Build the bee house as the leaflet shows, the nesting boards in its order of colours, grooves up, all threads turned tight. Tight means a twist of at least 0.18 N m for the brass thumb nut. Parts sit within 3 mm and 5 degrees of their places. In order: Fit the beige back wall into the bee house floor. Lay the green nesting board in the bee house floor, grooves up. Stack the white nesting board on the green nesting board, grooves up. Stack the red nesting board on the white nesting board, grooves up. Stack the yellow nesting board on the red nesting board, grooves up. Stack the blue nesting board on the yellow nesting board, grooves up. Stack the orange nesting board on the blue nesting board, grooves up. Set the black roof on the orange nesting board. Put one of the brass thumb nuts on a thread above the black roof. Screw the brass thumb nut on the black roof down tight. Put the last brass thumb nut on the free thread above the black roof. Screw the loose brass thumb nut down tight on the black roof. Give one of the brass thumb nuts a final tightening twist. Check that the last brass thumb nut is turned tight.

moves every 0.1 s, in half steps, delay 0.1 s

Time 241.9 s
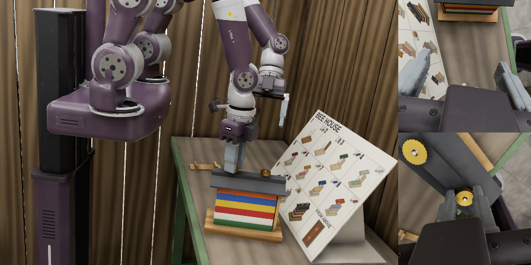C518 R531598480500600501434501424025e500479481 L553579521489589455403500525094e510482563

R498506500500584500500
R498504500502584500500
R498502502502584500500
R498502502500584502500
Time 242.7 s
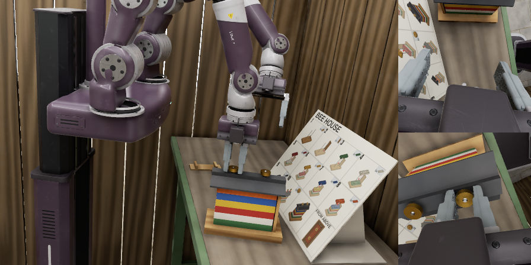C518 R531599480500600501402500522025e501479481 L553579521489589455403500525094e510482563

hold
R500500500500500498515
hold
hold
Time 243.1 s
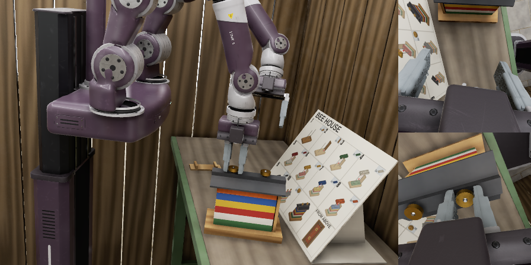C518 R531599480500600501402500522039e501479481 L553579521489589455403500525094e510482563

hold
R496496501500498500500
R496484501500484500500
R498472502500470500500
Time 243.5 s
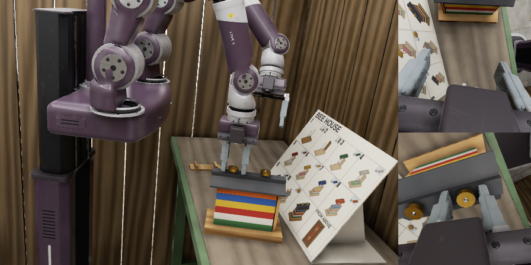C518 R531599480500600501402500520040e500479481 L553579521489589455403500525094e510482563

R506474501500464500500
R513484499500464500500
R517490497498464500500
R516494499498464500500
